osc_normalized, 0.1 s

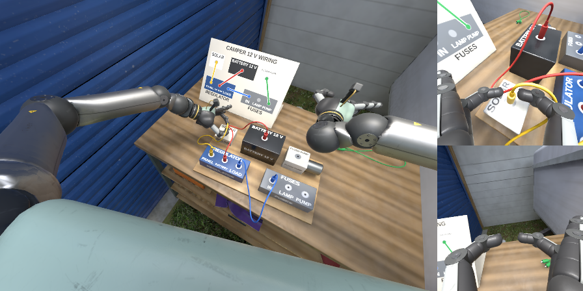R 640 -257 296, 92 -36 -17, -37 -93 -4, 24, tips 0 -21 129, 23 101 131, 0 20 130, -23 102 129. L 612 82 87, 17 -82 -54, -98 -20 -1, 21, tips 0 21 129, 23 -100 132, 0 -18 131, -23 -102 129. Base. Head 13 56. Camera 125 16 677, 54 12 -83, 22 -98 0

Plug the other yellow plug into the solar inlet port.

[0.000, 0.000, 0.000, 0.000, 0.000, 0.000, 0.62, 0.000, 0.000, 0.000, 0.000, 0.000, 0.000, 0.000, 0.000, 0.000, 0.000, 0.000, 0.000, 0.002, -0.001, 0.005, 0.000, 0.000, 0.000, 0.81, 0.000, -0.009, 0.000, 0.000, 0.000, 0.000, 0.000, 0.009, 0.000, 0.000, 0.000, 0.000, 0.000, 0.000, 0.000, 0.000, 0.000]
